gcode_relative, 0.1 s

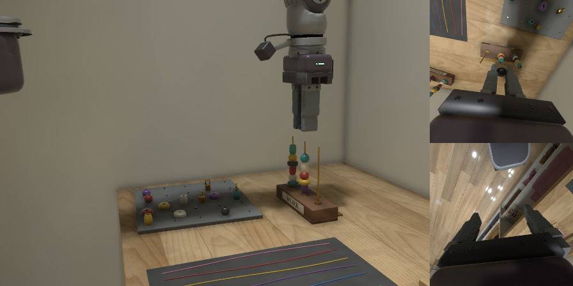R 326 -126 221, 0 0 -100, 0 100 0, 94. L 380 578 164, -1 -1 -100, -70 71 0, 20. Base. Camera 590 -124 291, -49 85 -21, 87 49 -4

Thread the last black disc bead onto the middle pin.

T2 G91 G1 X0.1 Y0.2 Z-5.0 A0.0 B0.0 C0.0 S0.0
